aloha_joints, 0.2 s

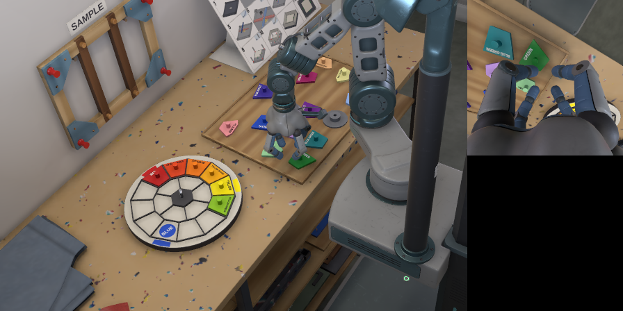R joints 38 -68 -3 147 0 36 -40, 381 4 82, 0 0 -100, 34 94 0, 42, tips 0 -31 157, 30 0 157, 0 30 157, -30 0 157. Torso joints 578. Base. Camera -376 1017 1388, 48 -50 -72, -80 -58 -13
[0.671, -1.188, -0.058, 2.567, 0.002, 0.630, -0.705, 0.26, 0.000, -0.031, 0.157, 0.030, 0.000, 0.157, 0.000, 0.030, 0.157, -0.030, 0.000, 0.157, 0.578, 0.000, 0.000, 0.000]

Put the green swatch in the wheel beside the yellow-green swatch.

[0.831, -1.299, 0.007, 2.556, 0.001, 0.580, -0.752, 0.26, 0.000, -0.031, 0.157, 0.031, 0.000, 0.157, 0.000, 0.031, 0.157, -0.031, 0.000, 0.157, 0.577, 0.000, 0.000, 0.000]
